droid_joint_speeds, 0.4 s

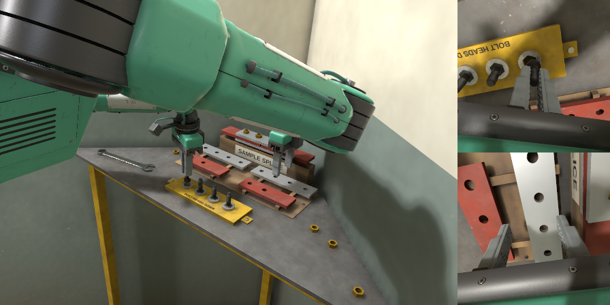R joints 66 15 -82 56 -110 78 -49, 714 -112 920, -1 0 -100, 100 0 -1, 56. L joints 43 24 -65 97 -132 95 -143, 525 83 912, 0 1 -100, 40 92 0, 10. Torso joints 813. Base. Camera -83 -532 1403, 71 55 -45, 63 -78 4

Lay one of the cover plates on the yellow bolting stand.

[0.00, 0.00, 0.00, 0.00, 0.00, 0.00, 0.00, 0.49, 0.00, -0.01, -0.01, 0.00, 0.00, 0.00, 0.01, 1.00, 0.000, 0.000, 0.000, 0.000]
